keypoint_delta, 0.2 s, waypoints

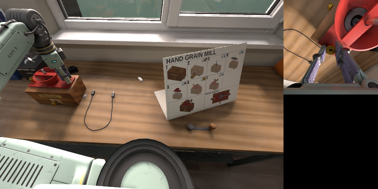R -363 395 405, 0 100 0, -62 0 79, 25. Base. Camera 1342, 0 79 61, 100 0 0

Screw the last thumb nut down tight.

R500500500480500498524500502 B500500500
